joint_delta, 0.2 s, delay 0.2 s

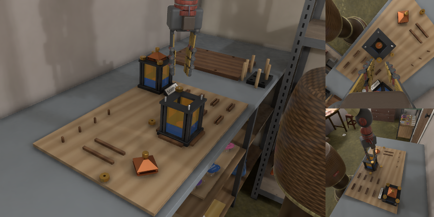R joints -25 7 34 101 0 38 -119, 481 212 215, 0 0 -100, 58 81 0, 35. Torso joints 321. Camera -21 871 546, 56 -66 -50, -74 -67 5

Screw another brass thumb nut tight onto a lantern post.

R486534483455500529344503
